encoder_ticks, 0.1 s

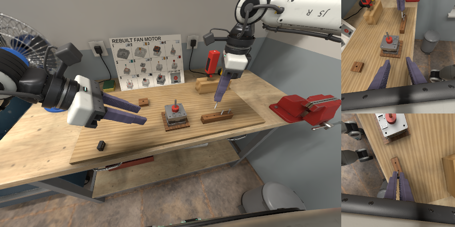R joints 120 44 -108 93 -69 91 -22, 480 -239 1055, 1 0 -100, 93 -38 0, 8. L joints 63 50 -44 129 -91 75 4, 408 60 1070, 27 -65 -71, -93 -38 0, 47. Torso joints 360. Base. Camera 150 -11 1331, 69 -9 -72, -12 -99 0
3410,2549,815,3110,1262,3089,1802,8,2764,2621,1552,3519,1009,2899,2095,47,360,0,0,2048

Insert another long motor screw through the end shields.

3419,2482,840,3085,1293,3109,1785,0,2764,2621,1552,3518,1010,2900,2094,47,360,0,0,2048
